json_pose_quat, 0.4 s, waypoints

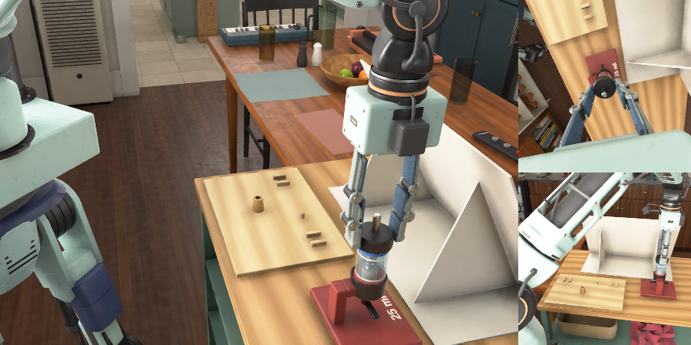R 624 122 168, -1 0 -100, 71 71 -1, 47. Base. Camera 770 -431 566, -43 75 -50, 87 50 1
{"arm": {"position": [0.624, 0.122, 0.168], "rotation": [0.003, -0.381, -0.924, 0.002], "gripper": 0.047}, "base": [0.000, 0.000, 0.000]}

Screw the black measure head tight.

{"arm": {"position": [0.623, 0.123, 0.167], "rotation": [0.002, -0.741, -0.672, 0.001], "gripper": 0.042}}
